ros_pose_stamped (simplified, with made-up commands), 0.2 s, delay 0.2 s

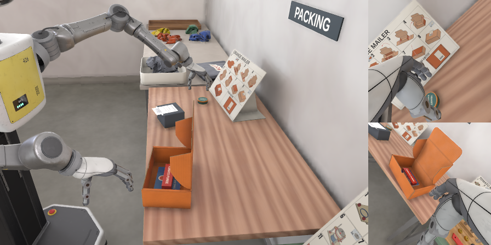R 522 -301 173, 7 5 -100, 81 57 9, 104, tips 9 -10 133, 25 113 135, 7 113 136, -12 113 132. L 722 590 121, 1 4 -100, -99 -10 -1, 81, tips 11 -3 134, 25 -99 135, 6 -100 135, -11 -101 131. Base. Camera 807 -876 756, -10 86 -51, 99 12 1
right_pose: {position: {x: 0.5218, y: -0.3006, z: 0.1726}, orientation: {x: 0.460, y: 0.887, z: 0.037, w: 0.023}}
right_gripper: {position: 0.1037}
right_thumb: {thumb_x: 0.0087, thumb_y: -0.0104, thumb_z: 0.1329}
right_index: {index_x: 0.0249, index_y: 0.1127, index_z: 0.1348}
right_middle: {middle_x: 0.0066, middle_y: 0.1125, middle_z: 0.1356}
right_ring: {ring_x: -0.0118, ring_y: 0.1126, ring_z: 0.1318}
left_pose: {position: {x: 0.7222, y: 0.5902, z: 0.1208}, orientation: {x: -0.742, y: 0.670, z: 0.013, w: 0.019}}
left_gripper: {position: 0.0806}
left_thumb: {thumb_x: 0.0107, thumb_y: -0.0027, thumb_z: 0.1340}
left_index: {index_x: 0.0253, index_y: -0.0994, index_z: 0.1353}
left_middle: {middle_x: 0.0065, middle_y: -0.0996, middle_z: 0.1350}
left_ring: {ring_x: -0.0114, ring_y: -0.1005, ring_z: 0.1315}
base: {forward: 0.0000, left: 0.0000, turn_left: 0.000}

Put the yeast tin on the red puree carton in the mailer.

right_pose: {position: {x: 0.5219, y: -0.3008, z: 0.1724}, orientation: {x: 0.460, y: 0.887, z: 0.038, w: 0.022}}
right_thumb: {thumb_x: 0.0086, thumb_y: -0.0095, thumb_z: 0.1334}
right_index: {index_x: 0.0248, index_y: 0.1127, index_z: 0.1349}
right_middle: {middle_x: 0.0066, middle_y: 0.1129, middle_z: 0.1356}
right_ring: {ring_x: -0.0118, ring_y: 0.1120, ring_z: 0.1317}
left_pose: {position: {x: 0.7471, y: 0.6548, z: 0.0906}, orientation: {x: -0.746, y: 0.666, z: 0.015, w: 0.025}}
left_gripper: {position: 0.0861}
left_thumb: {thumb_x: 0.0106, thumb_y: 0.0002, thumb_z: 0.1340}
left_index: {index_x: 0.0244, index_y: -0.1016, index_z: 0.1353}
left_middle: {middle_x: 0.0062, middle_y: -0.1026, middle_z: 0.1350}
left_ring: {ring_x: -0.0114, ring_y: -0.1033, ring_z: 0.1315}
base: {forward: 0.0000, left: -0.0002, turn_left: 0.000}
